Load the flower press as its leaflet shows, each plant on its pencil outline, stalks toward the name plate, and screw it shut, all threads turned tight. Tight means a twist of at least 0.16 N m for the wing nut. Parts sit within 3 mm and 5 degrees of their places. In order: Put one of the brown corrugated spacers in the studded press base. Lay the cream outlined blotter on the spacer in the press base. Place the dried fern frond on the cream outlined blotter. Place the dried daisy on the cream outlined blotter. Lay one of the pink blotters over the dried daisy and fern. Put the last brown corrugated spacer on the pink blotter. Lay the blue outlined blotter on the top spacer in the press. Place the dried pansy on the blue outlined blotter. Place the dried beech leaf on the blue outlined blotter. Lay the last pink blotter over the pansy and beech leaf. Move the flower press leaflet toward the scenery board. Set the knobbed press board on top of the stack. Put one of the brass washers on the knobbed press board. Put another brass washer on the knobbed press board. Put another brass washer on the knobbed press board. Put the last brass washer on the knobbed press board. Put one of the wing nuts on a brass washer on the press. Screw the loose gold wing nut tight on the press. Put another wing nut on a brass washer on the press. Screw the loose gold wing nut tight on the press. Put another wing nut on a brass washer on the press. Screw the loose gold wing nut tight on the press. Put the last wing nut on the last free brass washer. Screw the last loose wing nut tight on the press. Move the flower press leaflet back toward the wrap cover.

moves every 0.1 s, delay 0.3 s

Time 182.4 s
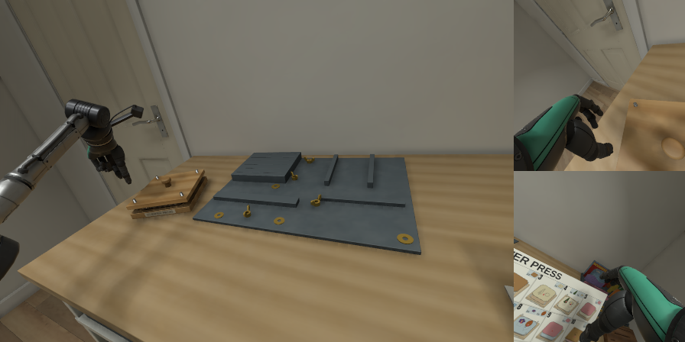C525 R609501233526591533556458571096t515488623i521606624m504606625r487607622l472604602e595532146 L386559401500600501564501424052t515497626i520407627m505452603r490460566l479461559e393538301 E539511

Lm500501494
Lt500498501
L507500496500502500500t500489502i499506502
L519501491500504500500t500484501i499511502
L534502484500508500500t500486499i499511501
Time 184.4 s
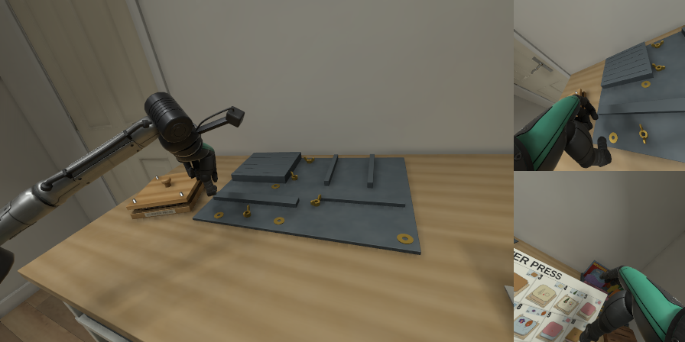C525 R609501233526591533556458571096t515488623i521606624m504606625r487607622l472604602e595532146 L465564364500600501506501400019t516478606i517431607m506457573r490460565l479461558e393539301 E539511

L561505471499515500500e531483521
L562503471500515500500e533482520
L561504470500515500500e537482519
L560503471500514499500
L561504471499514499500
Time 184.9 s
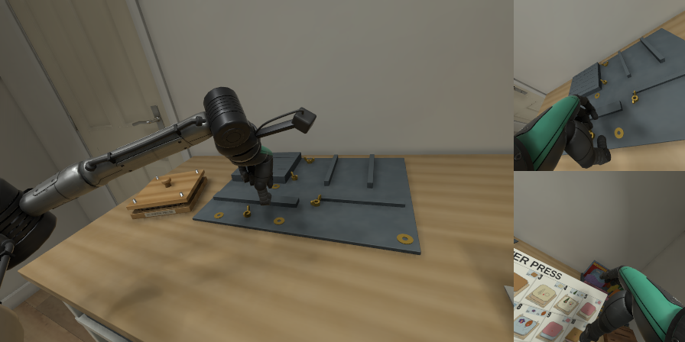C525 R609501233526591533556458571096t515488623i521606624m504606625r487607622l472604602e595532146 L495567350499600500482500402019t516477606i517429607m506457575r490460566l479460559e407531311 E539511

L561504471499514499500
L558503473500514500500e546487510
L552503475500512500500
L547503478500511499500
L543505480500510499500
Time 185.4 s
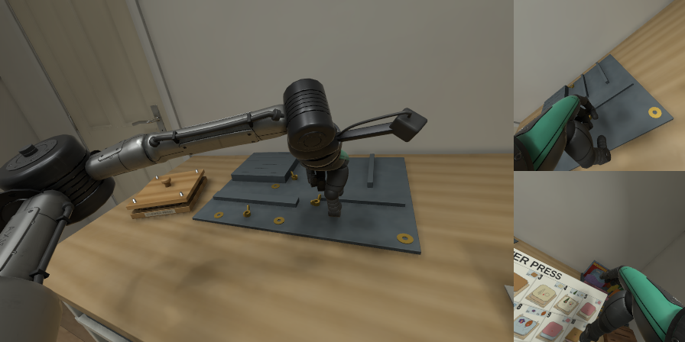C525 R609501233526591533556458571096t515488623i521606624m504606625r487607622l472604602e595532146 L525569335499600500459500409019t516477606i517429607m506457575r490460566l479460559e430523319 E539511

L532511485500508499500
L518516491
L505516497
L500508500
Le500497499
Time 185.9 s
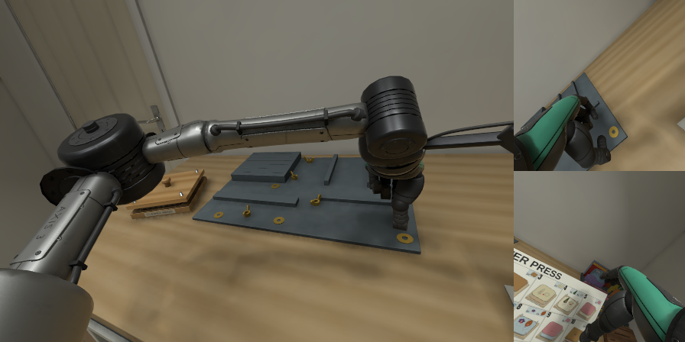C525 R609501233526591533556458571096t515488623i521606624m504606625r487607622l472604602e595532146 L544573327499600500446500416019t516477606i517429607m506457575r490460566l479460559e446523321 E539511

hold
hold
L499509500
L498518501
L498520501
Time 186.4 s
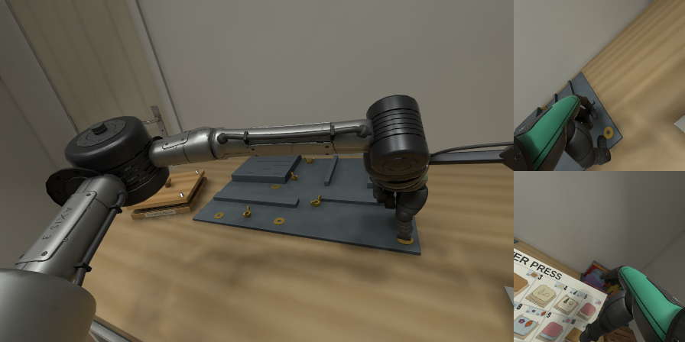C525 R609501233526591533556458571096t515488623i521606624m504606625r487607622l472604602e595532146 L544575327500600500446500416019t516477606i517429607m506457575r490460566l479460559e446523321 E539511

L498515501
L499512500
L499511500
L500507500
hold
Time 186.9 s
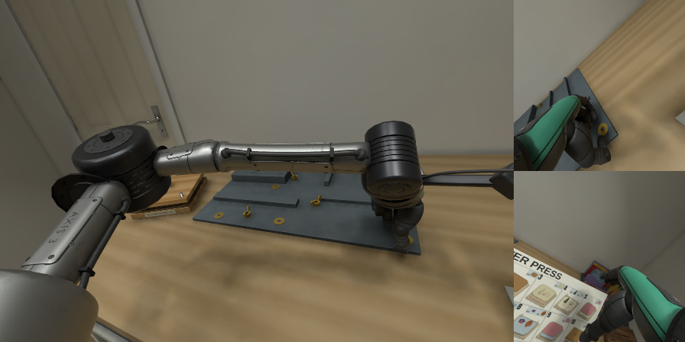C525 R609501233526591533556458571096t515488623i521606624m504606625r487607622l472604602e595532146 L543583327500600500446500416019t516477606i517429607m506457575r490460566l479460559e446527322 E539511

hold
Lt501495501i500504501
hold
hold
Lt501497500i501505500
Li501505500
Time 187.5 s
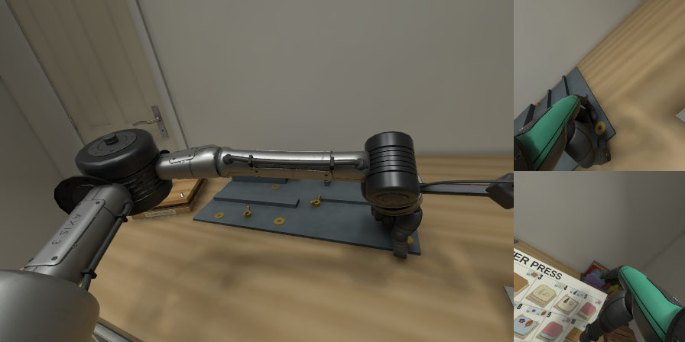C525 R609501233526591533556458571096t515488623i521606624m504606625r487607622l472604602e595532146 L544585327500600500446500416017t516475606i517430607m506457575r490460566l479460559e446527322 E539511

Li501505500
Lt500497500i500505500
Li500505500
Lt500496500i500505500
Lt500498500i500501500
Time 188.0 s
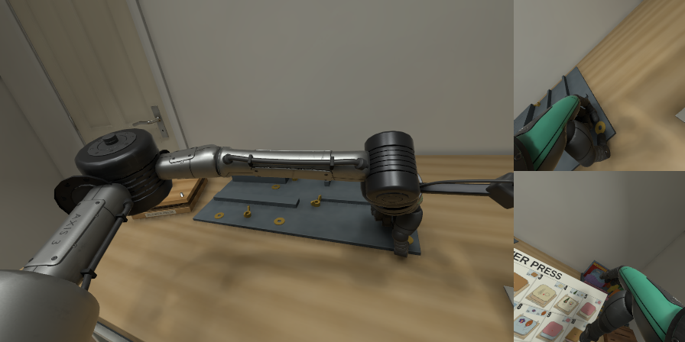C525 R609501233526591533556458571096t515488623i521606624m504606625r487607622l472604602e595532146 L544585327500600500446500416011t517473607i518436608m506457575r490460566l479460559e446527322 E539511

Lt501498499i501502499m500500499r500500499
Lt501496498i501504498m500500497r500500497l500500497
L500500500
L500497500m500500497r500500497l501500497
L500492500m500500497r500500497l501499498
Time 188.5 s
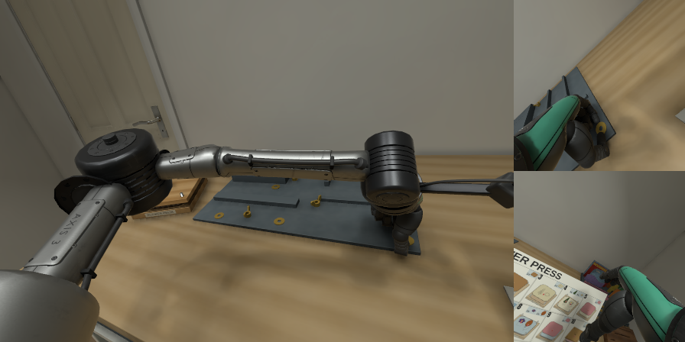C525 R609501233526591533556458571096t515488623i521606624m504606625r487607622l472604602e595532146 L544585327500600500446500416008t517471607i518438608m506457574r490460566l479460559e446527322 E539511

L500486500
L500482500m500500497r500500497l500500498
L500482500e499491498
L500486500m500500497r500500497l500500498e500492498
hold
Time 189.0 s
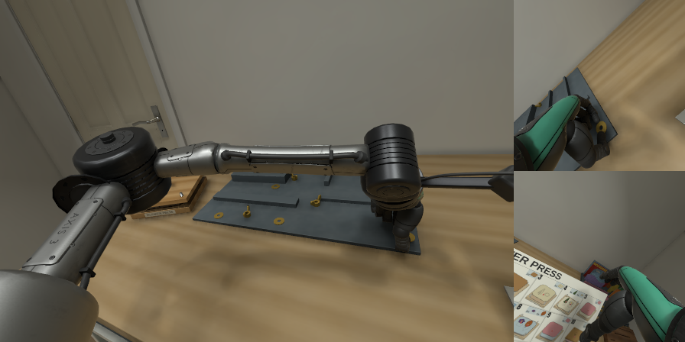C525 R609501233526591533556458571096t515488623i521606624m504606625r487607622l472604602e595532146 L543581327500600500446500416008t518470607i518438608m506457569r490460561l479460555e445526321 E539511

hold
Lm500499498r499499499l500499499
hold
hold
hold
L489498508500498500500
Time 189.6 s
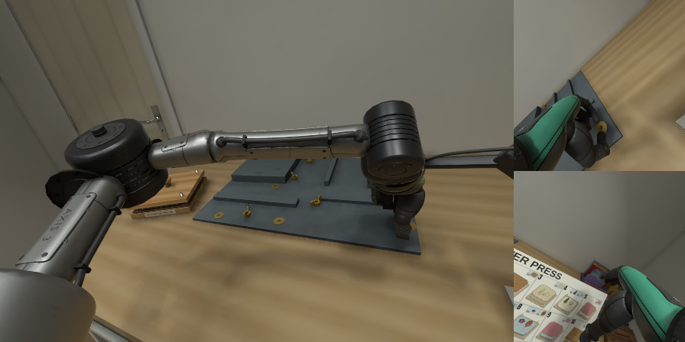C525 R609501233526591533556458571096t515488623i521606624m504606625r487607622l472604602e595532146 L543577327500600500446500416009t518470607i518438608m506456565r490459558l478459552e445524321 E539511

L477496518500495500500
L464495529500491500500
L458495533500489500500e464504497
L454494537500488500500e462503494
L453494537500488501500e463504493
L453493538500488501500e466506492
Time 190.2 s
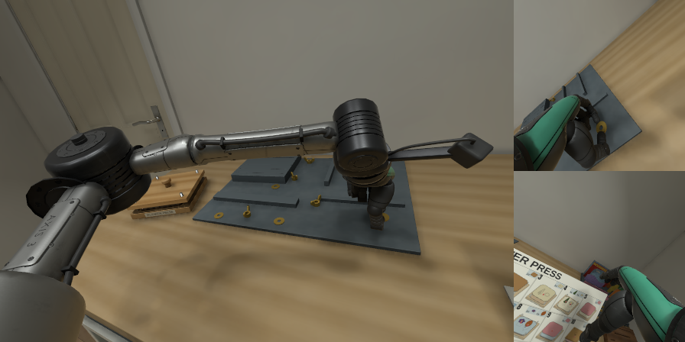C525 R609501233526591533556458571096t515488623i521606624m504606625r487607622l472604602e595532146 L531575337500600500455500411009t518470607i518438608m506456565r490459558l478459552e434525320 E539511

L453494537500488501500e469508491
L453493538500488500500e471508490
L453494538500487500500e474507490
L453494538500487500500
L453494538500488501500
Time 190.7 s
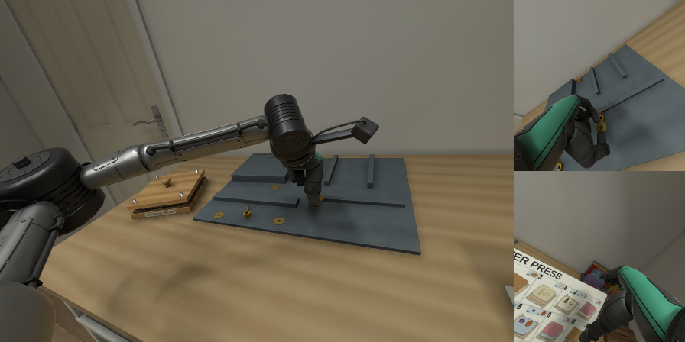C525 R609501233526591533556458571096t515488623i521606624m504606625r487607622l472604602e595532146 L508572356500600500474500403009t518470607i518438608m506456565r490459558l478459552e417529316 E539511

L453494538500488501500
L453494538500488501500
L453494537500488500500
L453494537500488500500
L453493537501488500500e494500497
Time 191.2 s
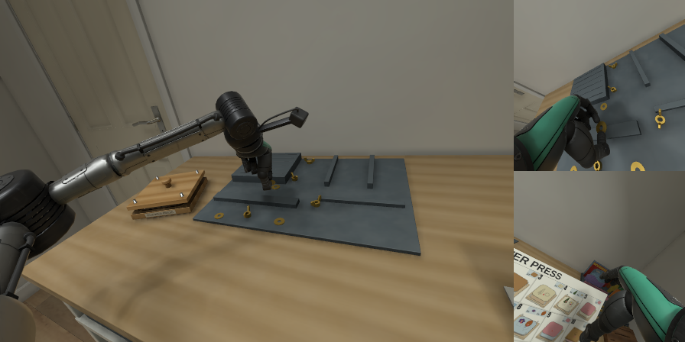C525 R609501233526591533556458571096t515488623i521606624m504606625r487607622l472604602e595532146 L485569375500600499495499400009t518470607i518438608m506456565r490459558l478459552e408533312 E539511

L453494538501487501500e497499499
L453493538501487501500t499497498i501506497r500499499e500498501
L454495538500488501500e504499503
L454493538500488500500e506497503
L454494537501488500500e510495505
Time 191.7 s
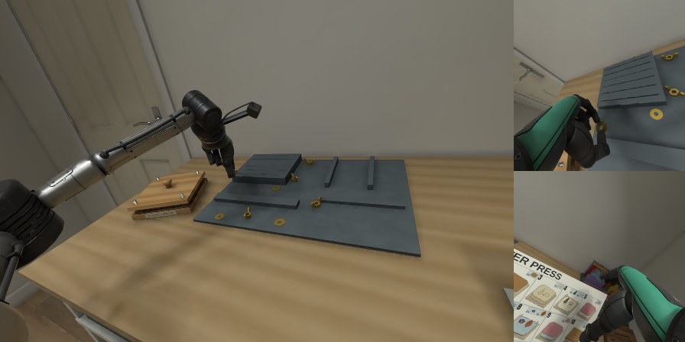C525 R610501233526591533556458571096t515488623i521606624m504606625r487607622l472604602e595533146 L461567394500600499516499401009t518470607i518438608m506456565r490459558l478459552e405534311 E539511

L455494536501488500500e513494507
L457495535501489501500e518494510
L461500532501490501500e520496510
L467506528501491501500e521497510
L480514518501494501500
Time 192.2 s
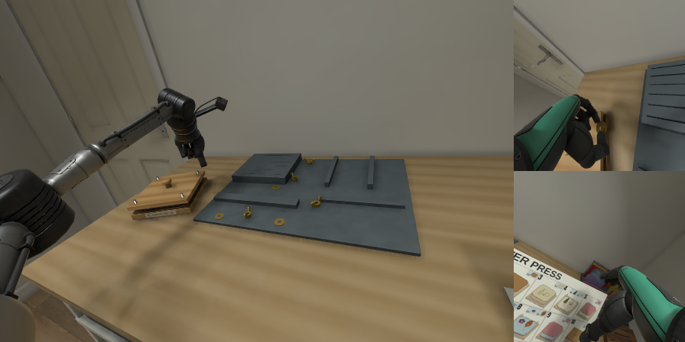C525 R610501233526591533556458571096t515488623i521606624m504606625r487607622l472604602e595533146 L438564412500600498536498407008t517470607i518438608m506456565r490458557l478459552e411531314 E539511

L492518508
L499515501
hold
hold
hold
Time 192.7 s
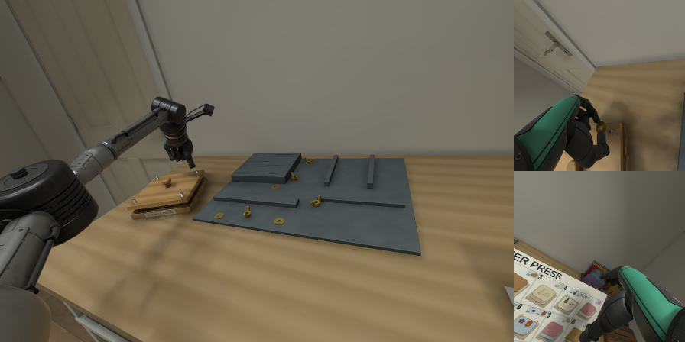C525 R609501233526591533556458571096t515488623i521606624m504606625r487607622l472604602e595532146 L429570420499600499544499410008t517470607i518438608m506456565r490458557l478459552e416532316 E539511

L506501498
L510503497500500499500
L509503497
hold
hold
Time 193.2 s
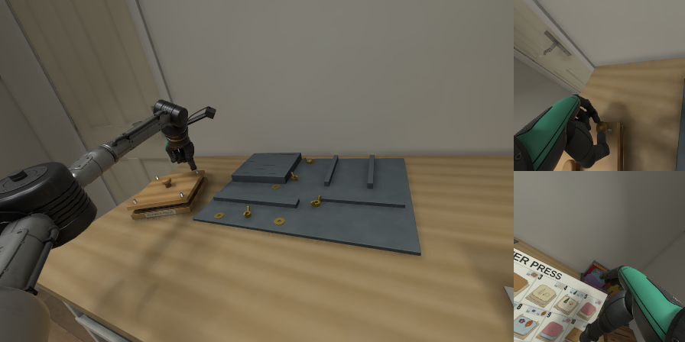C525 R609501233526591533556458571096t515488623i521606624m504606625r487607622l472604602e595532146 L431571419499600499544499410008t517470607i518438608m506456565r490458557l478459552e416532316 E539511

hold
L500501499499499500500
L500502499
L500503499
L499502500
L499502500
L499502500
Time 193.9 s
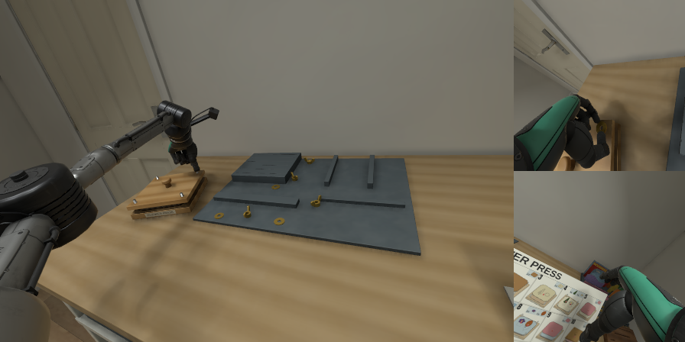C525 R609501233526591533556458571096t515488623i521606624m504606625r487607622l472604602e595532146 L432572418500600498545498411008t517470607i518438608m506456565r490458557l478459552e416532316 E539511

L500503500
L500504500
L500504499
L500505499
hold
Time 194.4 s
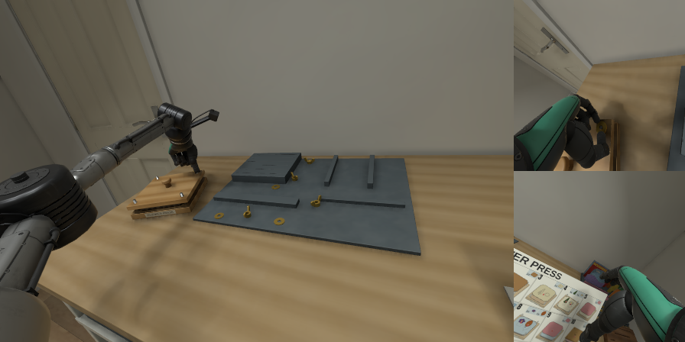C525 R609501233526591533556458571096t515488623i521606624m504606625r487607622l472604602e595532146 L431573419500600498545498411009t517470607i518438608m506456565r490458557l478459552e416533317 E539511

hold
hold
Lt499499499i500503499
Lt500501500i500501500
Li500499500
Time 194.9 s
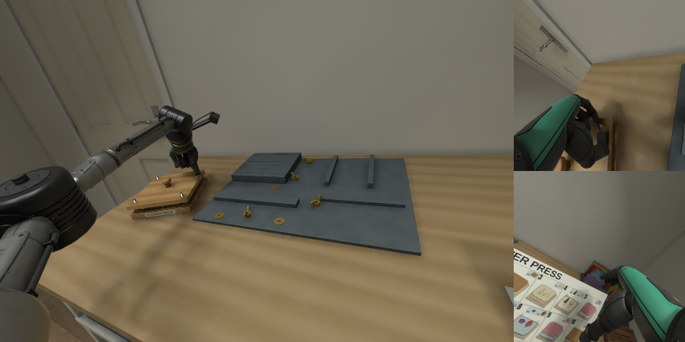C525 R609501233526591533556458571096t515488623i521606624m504606625r487607622l472604602e595532146 L431575418500600498545498411008t517470607i518438608m506456565r490458557l478459552e415533316 E539511

Lt500502500i500498500
Lt500503500i500497500
Lt500504500i500496500m500500501r500500501l500500501
Lt499504500i499495500m500501505r500502503l501502503
Lm500501507r500501506
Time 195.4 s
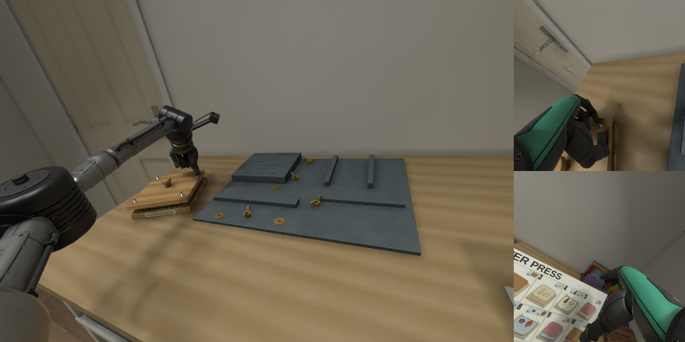C525 R609501233526591533556458571096t515488623i521606624m504606625r487607622l472604602e595532146 L432575418500600498545498411011t517471607i518436608m506456565r490458557l478459552e415533316 E539511

Lt500501500m500501507r500501505l500501502
Lm500500505r500501503l500500502
L500493500r500500502l500500502
L500482500r500500502
L500473500r500500502l500500502
